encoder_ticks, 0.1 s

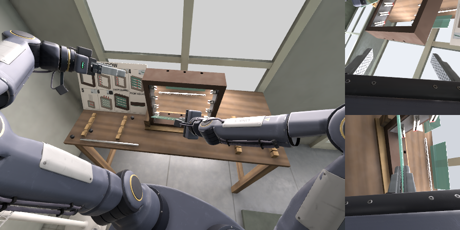R joints -20 44 23 115 -135 18 -136, 435 153 193, 46 61 -65, 72 18 67, 4. L joints 39 -10 -8 97 43 80 106, 373 387 438, 66 -52 -54, 41 85 -32, 110. Torso joints 503. Base. Camera 42 31 751, 57 24 -78, 39 -92 0
1817,2550,2311,3355,516,2254,497,4,2493,1929,1953,3147,2540,2953,3252,110,503,0,0,2048

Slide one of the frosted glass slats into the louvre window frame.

1842,2573,2332,3349,452,2268,504,0,2493,1929,1953,3147,2540,2954,3253,110,503,0,0,2048
